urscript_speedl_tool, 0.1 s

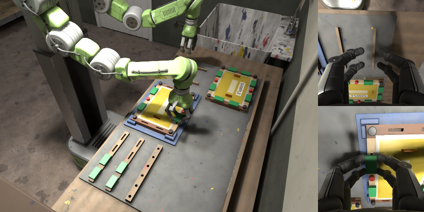R 87 739 642, 0 100 0, -89 0 45, 20, tips 18 -18 146, 18 18 146, -18 18 146, -18 -18 146. L 161 684 1077, 0 100 0, 45 0 89, 30, tips 18 23 146, 18 -23 146, -18 -23 147, -18 23 147. Base. Camera 813, 0 72 69, 100 0 0

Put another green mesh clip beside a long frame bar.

speedl(in_tool([0.006, 0.000, 0.006, 0.00, 0.00, 0.00]), a=5) # right
rq_move(245) # right
set_thumb([0.000, 0.000, 0.000]) # right
set_index([0.000, 0.000, 0.000]) # right
set_middle([0.000, 0.000, 0.000]) # right
set_ring([0.000, 0.000, 0.000]) # right
speedl(in_tool([0.000, 0.000, 0.000, 0.00, 0.00, 0.00]), a=5) # left
rq_move(194) # left
set_thumb([0.000, 0.000, 0.000]) # left
set_index([0.000, 0.000, 0.000]) # left
set_middle([0.000, 0.000, 0.000]) # left
set_ring([0.000, 0.000, 0.000]) # left
set_base([0.000, 0.000, 0.00])
